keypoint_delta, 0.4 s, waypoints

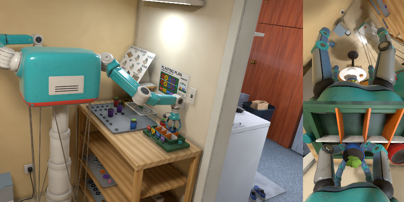R 245 781 1749, 2 100 0, 20 0 98, 47, tips 0 -30 123, 30 0 123, 0 30 123, -30 0 123. L -745 507 1879, 0 100 0, 85 0 53, 126, tips 0 73 123, 73 0 123, 0 -73 123, -73 0 123. Base. Camera 872, 4 32 95, 99 -12 0

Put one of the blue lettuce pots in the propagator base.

R500503500502501515497501486t500505498i494500498m499493498r507500498 L500500500500500500500500500 B500500500
